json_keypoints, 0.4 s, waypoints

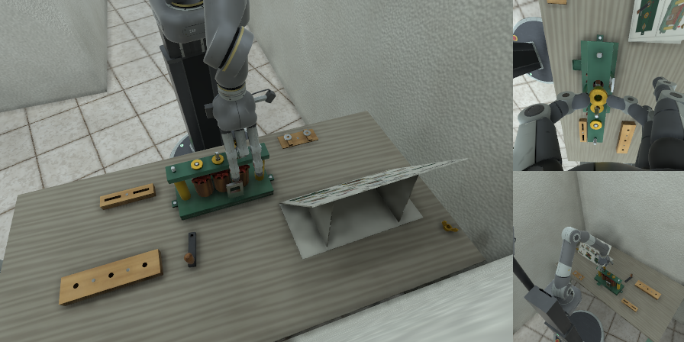R 536 -58 230, -1 0 -100, 99 -16 -1, 26, tips 0 -26 158, 30 101 174, 0 23 160, -30 96 176. Base. Camera 976 -217 781, -50 25 -83, 45 89 0
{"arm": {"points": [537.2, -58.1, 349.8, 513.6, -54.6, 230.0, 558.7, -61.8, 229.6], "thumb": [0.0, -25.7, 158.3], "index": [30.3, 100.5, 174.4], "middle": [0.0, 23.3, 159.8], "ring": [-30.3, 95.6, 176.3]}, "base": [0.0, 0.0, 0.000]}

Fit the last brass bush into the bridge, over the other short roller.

{"arm": {"points": [536.8, -57.5, 337.0, 519.8, -54.6, 217.2, 550.2, -59.4, 216.7], "thumb": [0.0, -11.7, 150.2], "index": [30.3, 99.2, 174.4], "middle": [0.0, 2.3, 148.8], "ring": [-30.3, 96.2, 175.3]}, "base": [0.1, 0.0, 0.000]}
